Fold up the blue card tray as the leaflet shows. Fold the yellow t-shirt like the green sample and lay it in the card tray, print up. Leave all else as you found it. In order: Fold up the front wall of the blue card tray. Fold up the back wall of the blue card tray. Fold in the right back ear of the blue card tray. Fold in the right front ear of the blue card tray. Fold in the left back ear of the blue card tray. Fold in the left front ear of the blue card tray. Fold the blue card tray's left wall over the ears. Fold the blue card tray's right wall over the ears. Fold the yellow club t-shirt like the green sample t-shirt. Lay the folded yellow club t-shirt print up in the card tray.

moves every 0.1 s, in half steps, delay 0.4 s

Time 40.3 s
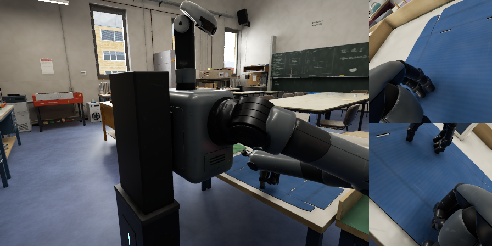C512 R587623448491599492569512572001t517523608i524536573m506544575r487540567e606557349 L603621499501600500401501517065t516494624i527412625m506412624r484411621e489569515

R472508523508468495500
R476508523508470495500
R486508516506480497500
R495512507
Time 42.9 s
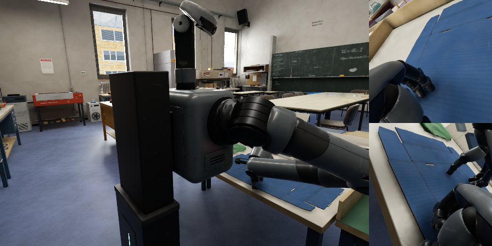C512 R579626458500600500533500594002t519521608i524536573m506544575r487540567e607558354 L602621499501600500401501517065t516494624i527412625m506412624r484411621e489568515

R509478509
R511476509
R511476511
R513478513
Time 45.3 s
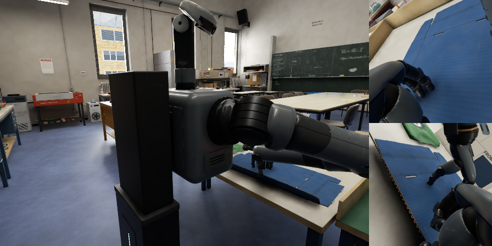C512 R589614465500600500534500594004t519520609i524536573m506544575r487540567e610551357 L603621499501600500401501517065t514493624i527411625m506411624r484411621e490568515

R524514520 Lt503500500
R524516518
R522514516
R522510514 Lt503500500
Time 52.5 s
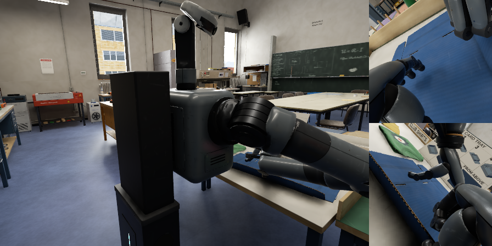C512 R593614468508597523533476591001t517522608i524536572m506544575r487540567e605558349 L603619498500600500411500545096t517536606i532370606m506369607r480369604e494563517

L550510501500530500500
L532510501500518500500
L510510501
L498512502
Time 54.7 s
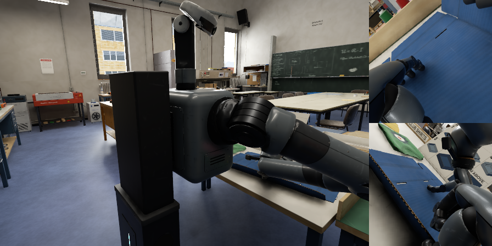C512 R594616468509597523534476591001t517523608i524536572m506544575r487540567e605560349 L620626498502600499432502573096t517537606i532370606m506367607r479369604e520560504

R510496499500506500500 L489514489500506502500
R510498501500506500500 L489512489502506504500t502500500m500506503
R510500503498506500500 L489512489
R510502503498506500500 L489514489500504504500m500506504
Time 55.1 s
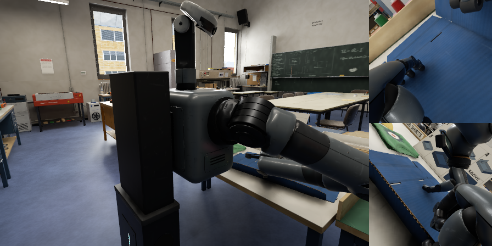C512 R595615468510597523538475589001t518522608i524536572m506544575r487540567e605560349 L619626496501600499435501576096t516537606i532370606m506367606r480369604e519561504

R510502503500506500500 L489514489500506504500t502500500
R512504501500506500500 L489514489500506504500
R512506501500504502500 L489514489m500506504
R510506501500504502500 L489514491502504504500t503500500
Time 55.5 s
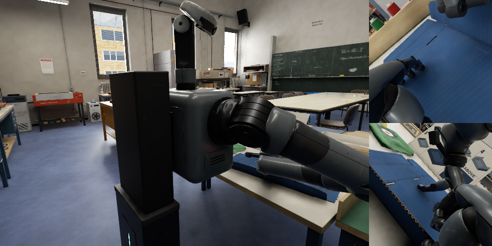C512 R597614468511597522542476587001t518522608i524536572m506544575r487540567e605560350 L618626494501600499437501578096t516537606i532370606m506368606r479369604e518561505

R510508503500504500500 L489514491502504504500
R512508503 L491514491500504504500
R513510505500502500500 L493514493500504504500t503500500
R513510505
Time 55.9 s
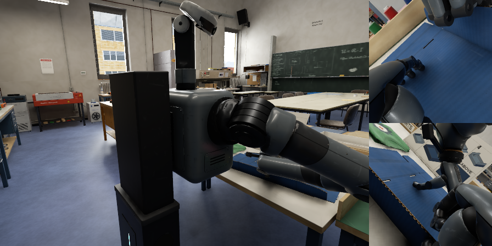C512 R599615468511597521546476586001t518522608i524536572m506544575r487540567e604561350 L616626493502600499439502579096t516537606i532370606m506368607r479369604e517562505

R513508507
R511508507
R509508505i500499501
hold
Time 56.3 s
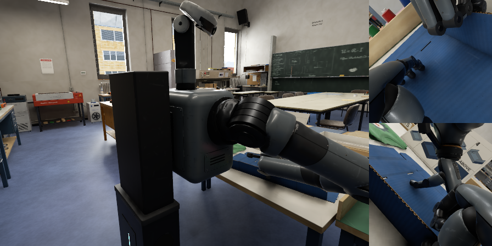C512 R601616468512597521548476584001t518522608i524536572m506544575r487540567e604562351 L616626492502600499441502581096t517537606i532370606m506369607r479369604e517562506

Ri500498502
hold
L496514500t501500500
R500508496
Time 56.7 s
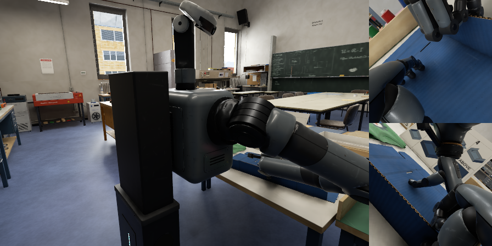C512 R602617469512597521548476584002t519521608i524536572m506544575r487540567e604563351 L615626491502600499441502581096t518537606i532370606m506369608r479369604e517562506

R491506491
R484504486i500501498 Lm500504503
R482502484i500502498e499498486 L496514498
R480500482i500501499e499496486
R482498484
R489500491 L498508498
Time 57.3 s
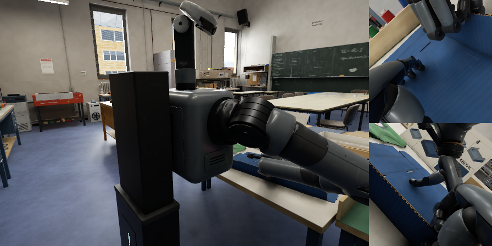C512 R601617468512597521548476584001t518522608i524534574m506544575r487540567e604563350 L615626491502600498441502581096t518537606i532370606m506369608r479369604e517562506

L498500500t500499500
R500502500 L500492502m500504502
L502488504e505484506
L515488510502494502500t499501499m500501500
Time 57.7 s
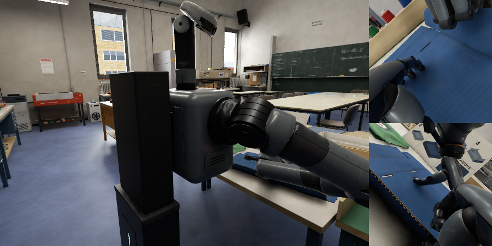C512 R597617465512597521548476584001t517522608i524536572m506544575r487540567e603563347 L615626491502600498441502581096t518537606i532370606m506369608r479369604e516562506

L530494521502486502500m500497498
R500500500 L537500526500480500500m500496498
L537502526500480500500m500497498
L522506518500488500500
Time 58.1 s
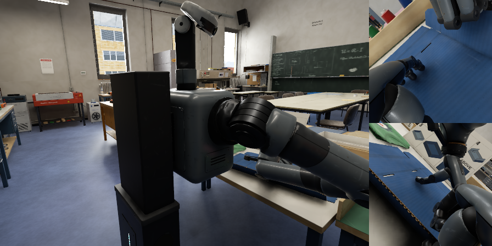C512 R596617464512597521548476584001t517523608i524536572m506544575r487540567e603563347 L616625492500600499442501581096t518535607i532370606m506373610r479369604e517561506

L509510507
L500514502
L500516498
L500518500
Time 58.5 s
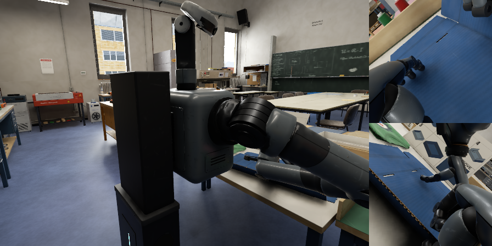C512 R596617464512597521548476584001t517523608i524536572m506544575r487540567e603563347 L623624497499600499432500573096t517536607i532370606m506370608r479369604e523558503

L500522498
L500522500
L498522500m500501502
hold
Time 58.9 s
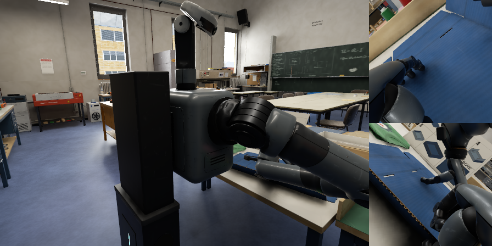C512 R596617464512597521548476584001t517523608i524536572m506544575r487540567e603563347 L624626497500600499431501572096t517537606i532370606m506369606r479369604e525558501

Lm500501503
Lm500502503
hold
R506502501 Lm500503503
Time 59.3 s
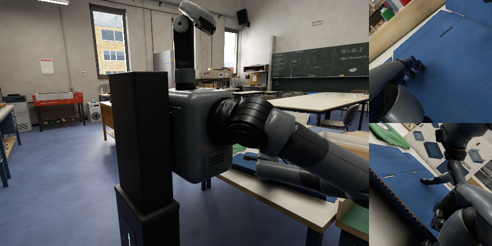C512 R596617464512597521548476584001t517523608i524536572m506544575r487540567e603563347 L624626497501600499431501572096t517537606i532370606m506368606r479369604e525558500

R508504503 Lm500503503
Lt499500500m500503504
R504504504
Lm500504504
hold
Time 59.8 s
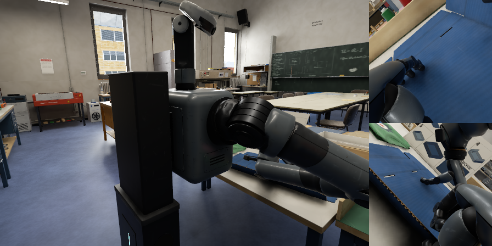C512 R596617464512597521548476584001t517523608i524536572m506544575r487540567e603563347 L624626497502600499431502572096t517537606i532370606m506368606r479369604e525559500

R504502504
R509496507
R513492511
R518490514
R520490516 Lt499499500m500505503
R520492518 Lm500505504
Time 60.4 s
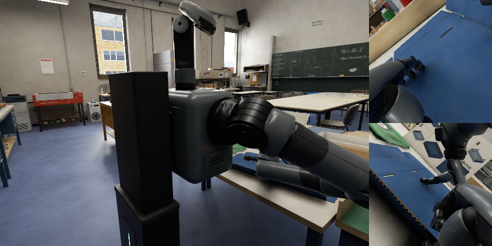C512 R596617464512597521548476584001t517523608i524536572m506544575r487540567e603563348 L624626497502600499431502572096t517537606i532370606m506368607r479369604e525559500

R520494518
R522496520
R522498520 Lm500505504
R522502520 Lt499499501
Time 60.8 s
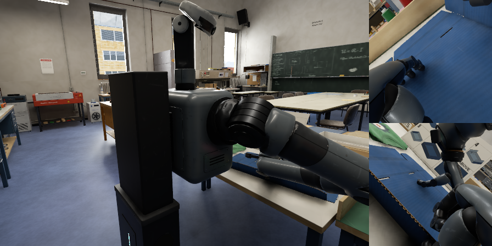C512 R599615467512597521548476584001t518522608i524536572m506544575r487540567e604562349 L624626497502600499431502572096t517537606i532370606m506368607r479369604e525559500

R520502520 Lm500506504
R520506520
R520508518e505494514
R518510516
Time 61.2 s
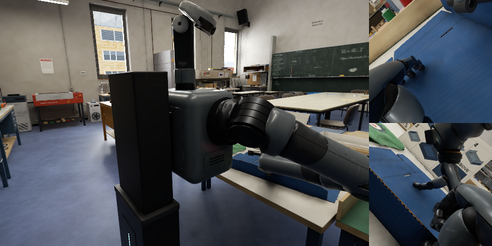C512 R602614470512597521548476584002t518521608i524536572m506544575r487540567e605561352 L624626497502600499430502572096t517537606i532370606m506368607r479369604e525559500

R518512516
R518512516
R516514514 Lt499499501
R515514512 Lm500506504
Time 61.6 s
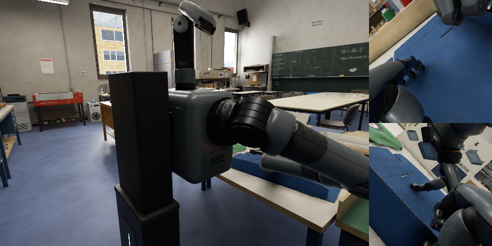C512 R605614473512597521548476584002t518521608i524536572m506544575r487540567e606561355 L624626497502600499430502572096t517537606i532370606m506368607r480369604e525559500

R513514513 Lm500507504
R513516511
R511516509
R511514507 Lt499499501
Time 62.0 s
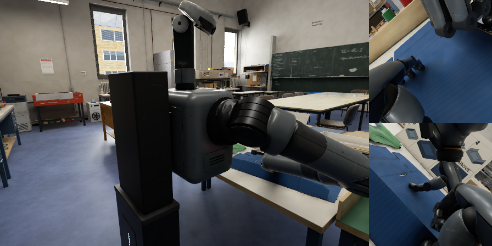C512 R608616476512597521548476584002t518521608i524536572m506544575r487540567e606561357 L624626497502600499430502572096t517537606i532370606m506368607r479369604e525559500

hold
hold
Lt500499501
Lm500508504
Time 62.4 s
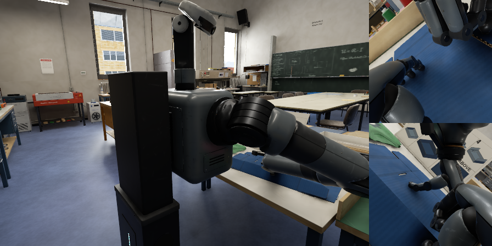C512 R609617477512597521548476584002t518521607i524536572m506544575r487540567e606562358 L624626497502600499430502572096t516537606i532370606m506368607r479369604e525559500

R506508503 Lt501499501
R502500498
R495494492 Lm500508505
R489490487
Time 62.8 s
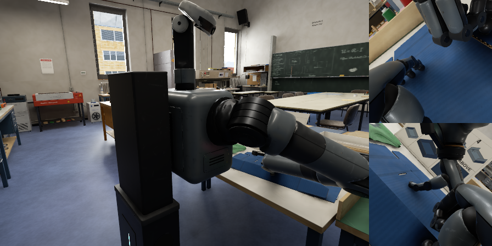C512 R609617477512597521548476584002t518522607i524536572m506544575r487540567e606562358 L624626497502600499430502571096t516537606i532370606m506368607r479369604e525559500

R486490481
R484492480
R482496480
R482500480 Lm500509505
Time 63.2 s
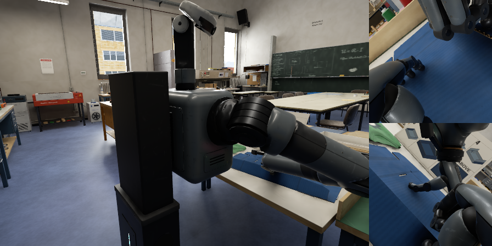C512 R608615476512597521548476584001t518522608i524536572m506544575r487540567e606562357 L624626497502600499430502572096t517537606i532370606m506368607r479369604e525559500

R482504478
R480508480e496498482 Lm500509505
R486508485 Lm500509506
R495506494
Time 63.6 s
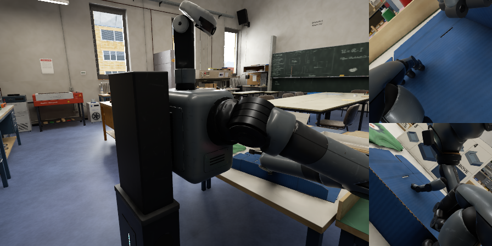C512 R603613471512597521548475584001t518522608i524536572m506544575r487540567e605561353 L624626497502600499431502572096t517537606i532370606m506368607r479369604e525558500

hold
Lt500498502
hold
R511500509 Lm500510506
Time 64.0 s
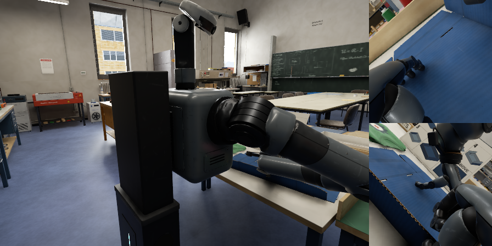C512 R599614467512597521548475584001t517523608i524536572m506544575r487540567e604561350 L624626497502600499431502572096t517537606i532370606m506368607r479369604e525558500

R520498520
R529500527
R531506529
R529510527
R527514525
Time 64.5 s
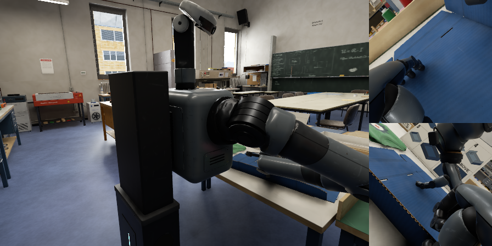C512 R600614467512597521548476584001t517522608i524536572m506544575r487540567e604561350 L624626497502600499431502572096t517537606i532370606m506368607r479369604e525558500

R525518526
R523520524
R520520520
R518520516
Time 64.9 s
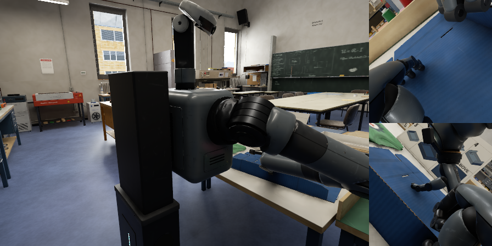C512 R605614473512597521548476584001t517522608i524536572m506544575r487540567e605561354 L624626497502600499431502572096t517537606i532370606m506369607r480369604e525558500

R518520516
R520524516e501504514 L496524500t501498502
R518528514 L496524502
R515528512 Lm500506503
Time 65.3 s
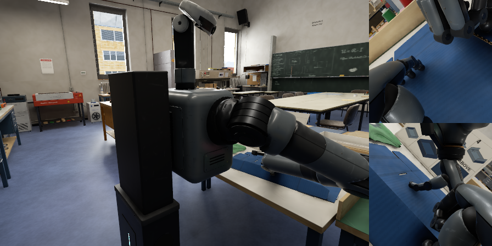C512 R609617477512597521548476584002t517522608i524536572m506544575r487540567e605562358 L624626497502600499430502572096t517537606i532370606m506368607r479369604e525558500

R515528510 Lt503498502
R515530510 Lm500506503
Lm500505503
R515528508 Lt504498502
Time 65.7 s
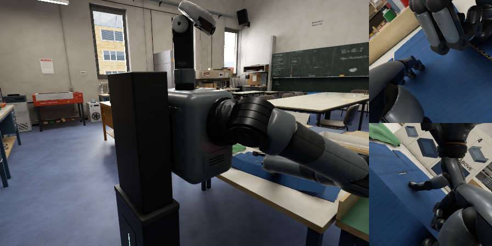C512 R610618478512597521548476584001t518522606i524536572m506544575r487540567e605563360 L624626497503600499430503571096t515537606i532370606m506371609r479369604e525559500

Lm500505503
Lt505499502
Lm500504503
R513520507
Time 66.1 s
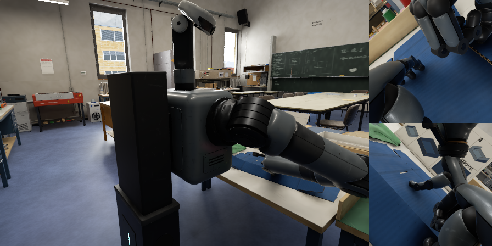C512 R610619479512597522548475584000t518523604i524536572m506544575r487540567e605563361 L624626497502600499430502571096t515537606i532370606m506370608r479369604e525559500

R510512503
R506502499
R499492492 L498524500m500504503
R490486483 Lt503499501
R484484478
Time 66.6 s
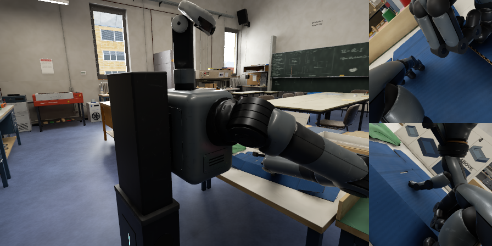C512 R610619479512597521548476584000t518524604i524536572m506544575r487540567e605563361 L624626497502600499430502572096t517537607i532370606m506370608r479369604e525559500

R479486476 L496524500m500503503
R477488474
R477492474e500490478
R477498474 Lt501498501
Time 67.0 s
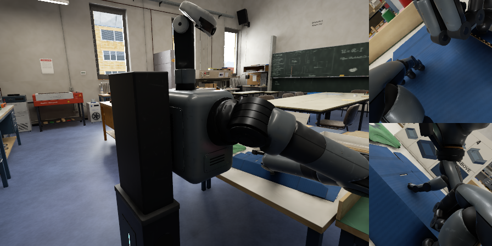C512 R608615477512597521548476584000t518523607i524536572m506544575r487540567e606562358 L624626497502600499431502572096t518537606i532370606m506370608r479369604e525559500

R477504476
R478506478 Lm500502502
R487504487
R496504496 Lm500501502
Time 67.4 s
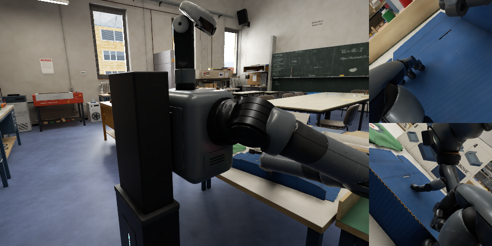C512 R603612471512597521548475584001t518523608i524536572m506544575r487540567e606560353 L624626497502600499431502572096t518537606i532370606m506370608r479369604e525559500

hold
Lt501499501
R504504502
R512500495496496502500 Lt500499501
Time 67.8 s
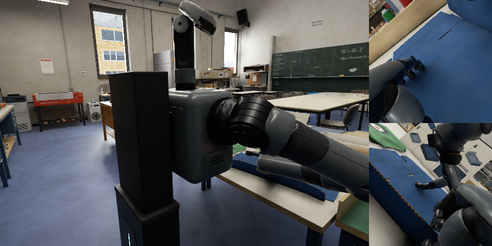C512 R599613467512597521548475584001t517523607i524536572m506544575r487540567e604561349 L624626497502600499431502572096t518537606i532370606m506370607r479369604e525558500

R522498484490492505500
R530494477485490506500 Lt500498501m500500502
R532494475485488508500
R532494477485488508500
R532494477485488508500
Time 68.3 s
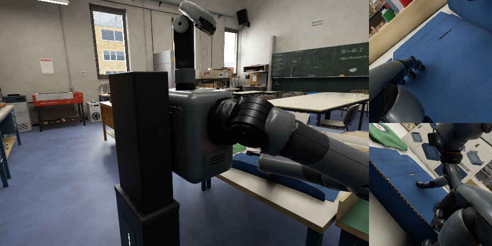C512 R600613466511597520546478586001t517523607i524536572m506544575r487540567e605560349 L624626497502600499431502572096t517537606i532370606m506370607r479369604e525559500

R532492477485488508500e514438495
R532492477485488508500e512440497
R526494481488490505500e506462497
hold
